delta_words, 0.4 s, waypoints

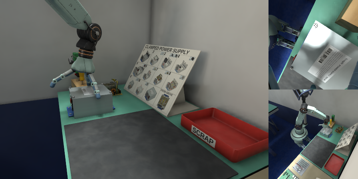R -232 247 710, -21 97 -9, 88 23 41, 142, tips 0 -108 127, 94 54 130, -96 55 129. Base. Camera 330, 0 31 95, 100 -1 0

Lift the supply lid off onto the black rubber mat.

R down 8 near 1 tipaway 0t500499499i501500498m500499500 B500500500
